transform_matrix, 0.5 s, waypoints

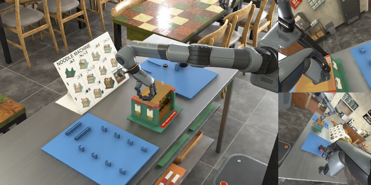R 468 -359 344, 0 -1 -100, 33 94 -1, 31, tips 17 23 123, 26 70 125, 6 70 125, -15 70 121. L 496 474 170, 1 2 -100, 94 35 2, 24, tips 17 -26 124, 25 -69 125, 6 -66 124, -14 -62 121. Base. Camera -263 1582 1172, 47 -66 -59, -81 -58 0
right matrix: -0.943 0.333 -0.005 0.468 0.333 0.943 -0.011 -0.359 0.001 -0.012 -1.000 0.344; gripper: 0.031; thumb: 0.017 0.023 0.123; index: 0.026 0.070 0.125; middle: 0.006 0.070 0.125; ring: -0.015 0.070 0.121
left matrix: -0.353 0.936 0.015 0.496 0.936 0.352 0.019 0.474 0.012 0.021 -1.000 0.170; gripper: 0.024; thumb: 0.017 -0.026 0.124; index: 0.025 -0.069 0.125; middle: 0.006 -0.066 0.124; ring: -0.014 -0.062 0.121
base: 0.000 0.000 0.000

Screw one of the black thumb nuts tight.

right index: 0.026 0.071 0.124
left matrix: -0.971 0.239 0.017 0.495 0.239 0.971 0.018 0.475 -0.012 0.021 -1.000 0.169; gripper: 0.037; thumb: 0.017 -0.020 0.124; index: 0.026 -0.073 0.125; middle: 0.006 -0.073 0.124; ring: -0.015 -0.073 0.121
base: 0.000 0.000 -0.001
